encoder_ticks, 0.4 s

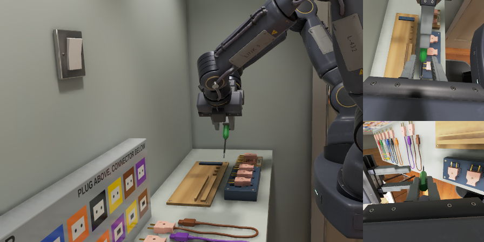R joints 12 25 28 109 19 45 -1, 419 -20 207, -1 71 -70, 0 -70 -71, 15. L joints -11 21 -2 109 33 51 77, 419 31 212, 0 -70 -71, -100 0 0, 30. Torso joints 514. Base. Camera 269 1054 417, 25 -95 -18, -97 -25 -5
2188,2335,2362,3285,2269,2561,2034,15,1927,2290,2023,3285,2425,2629,2928,30,514,0,0,2048

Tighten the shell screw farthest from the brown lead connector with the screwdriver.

2168,2321,2390,3262,2156,2591,1883,0,1993,2307,2019,3314,2457,2627,2825,30,514,0,0,2048
